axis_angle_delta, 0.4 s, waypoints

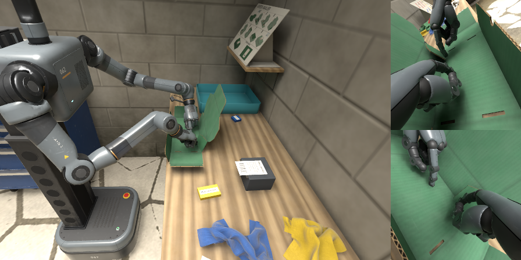R 559 -30 23, 0 0 -100, 91 41 0, 0, tips 35 78 94, 29 109 121, 6 40 65, -13 38 59. L 580 152 8, 1 -6 -100, -30 95 -6, 0, tips 36 -77 94, 30 -110 121, 6 -40 65, -13 -38 59. Base. Camera 532 -743 662, 8 80 -59, 100 -6 5

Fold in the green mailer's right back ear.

right position: 0.8 0.5 -0.2; rotation: 0.98 0.01 0.18 0.2; index: 0.0 0.2 -0.1; middle: 0.0 0.0 0.0; ring: 0.0 0.0 0.0
left position: -0.2 0.3 -1.2; rotation: 0.93 0.34 -0.10 2.8; thumb: 0.0 0.0 0.0; index: -0.1 1.3 0.4; middle: 0.0 0.0 0.0; ring: 0.0 0.0 0.0
base: 0.0 0.0 0.0
